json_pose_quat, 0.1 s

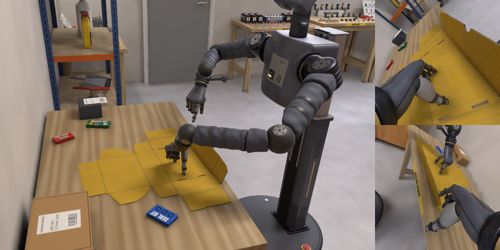R 394 -171 99, 2 1 -100, 65 76 2, 61, tips 15 -5 124, 15 99 125, 6 44 75, -10 40 66, -22 39 60. L 563 89 16, 1 1 -100, -8 100 1, 56, tips 15 1 125, 15 -95 127, 6 -45 63, -10 -43 56, -22 -42 51. Base. Camera 928 1199 778, -30 -84 -45, -95 32 4
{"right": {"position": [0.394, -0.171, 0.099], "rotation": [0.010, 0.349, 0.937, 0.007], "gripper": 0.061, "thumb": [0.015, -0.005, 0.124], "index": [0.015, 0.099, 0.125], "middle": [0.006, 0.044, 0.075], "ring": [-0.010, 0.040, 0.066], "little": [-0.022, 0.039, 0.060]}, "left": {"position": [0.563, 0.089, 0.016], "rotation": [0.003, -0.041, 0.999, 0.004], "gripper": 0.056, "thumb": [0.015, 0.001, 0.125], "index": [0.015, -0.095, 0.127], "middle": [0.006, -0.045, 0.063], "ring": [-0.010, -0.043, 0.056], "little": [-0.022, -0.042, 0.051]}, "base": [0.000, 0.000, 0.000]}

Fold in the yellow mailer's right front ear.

{"right": {"position": [0.392, -0.189, 0.077], "rotation": [0.001, 0.309, 0.951, 0.002], "gripper": 0.064, "thumb": [0.015, -0.007, 0.124], "index": [0.015, 0.101, 0.125], "little": [-0.021, 0.039, 0.059]}, "left": {"position": [0.562, 0.094, -0.005], "rotation": [-0.004, -0.043, 0.999, 0.019], "gripper": 0.040, "thumb": [0.015, -0.001, 0.126], "index": [0.015, -0.093, 0.127], "middle": [0.006, -0.045, 0.064], "ring": [-0.010, -0.043, 0.057], "little": [-0.021, -0.042, 0.052]}}
